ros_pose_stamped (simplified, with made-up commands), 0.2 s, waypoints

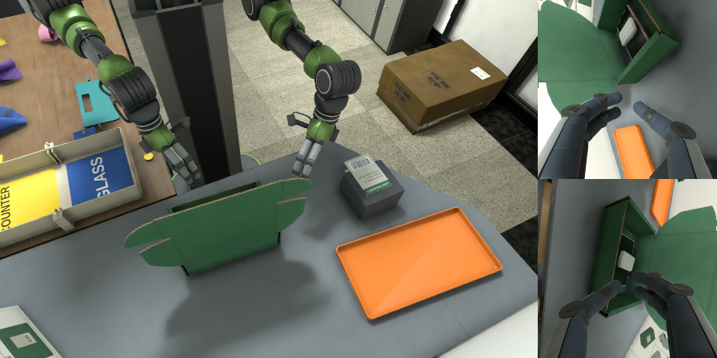R 368 -91 133, 70 35 -62, 55 28 79, 15, tips 0 -17 146, 12 16 147, -12 15 146. L 454 162 140, 54 -58 -61, -47 40 -79, 15, tips 0 17 145, 12 -16 147, -12 -16 146. Base. Camera 861 -57 821, -52 18 -84, 32 95 0
right_pose: {position: {x: 0.3677, y: -0.0913, z: 0.1332}, orientation: {x: 0.470, y: 0.766, z: 0.372, w: 0.230}}
right_gripper: {position: 0.0149}
right_thumb: {thumb_x: 0.0000, thumb_y: -0.0165, thumb_z: 0.1455}
right_index: {index_x: 0.0115, index_y: 0.0157, index_z: 0.1468}
right_middle: {middle_x: -0.0115, middle_y: 0.0153, middle_z: 0.1464}
left_pose: {position: {x: 0.4535, y: 0.1618, z: 0.1404}, orientation: {x: -0.358, y: 0.824, z: -0.414, w: 0.146}}
left_gripper: {position: 0.0152}
left_thumb: {thumb_x: 0.0000, thumb_y: 0.0166, thumb_z: 0.1455}
left_index: {index_x: 0.0115, index_y: -0.0156, index_z: 0.1466}
left_middle: {middle_x: -0.0115, middle_y: -0.0156, middle_z: 0.1464}
base: {forward: 0.0000, left: 0.0000, turn_left: 0.000}

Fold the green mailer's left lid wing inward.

right_pose: {position: {x: 0.3877, y: -0.0779, z: 0.1272}, orientation: {x: 0.468, y: 0.768, z: 0.374, w: 0.228}}
right_gripper: {position: 0.0154}
right_thumb: {thumb_x: 0.0000, thumb_y: -0.0168, thumb_z: 0.1461}
right_index: {index_x: 0.0115, index_y: 0.0161, index_z: 0.1460}
right_middle: {middle_x: -0.0115, middle_y: 0.0159, middle_z: 0.1469}
left_pose: {position: {x: 0.4955, y: 0.1627, z: 0.1322}, orientation: {x: -0.366, y: 0.789, z: -0.465, w: 0.163}}
left_gripper: {position: 0.0147}
left_thumb: {thumb_x: 0.0000, thumb_y: 0.0163, thumb_z: 0.1457}
left_index: {index_x: 0.0115, index_y: -0.0155, index_z: 0.1466}
left_middle: {middle_x: -0.0115, middle_y: -0.0159, middle_z: 0.1462}
base: {forward: 0.0002, left: -0.0003, turn_left: 0.001}
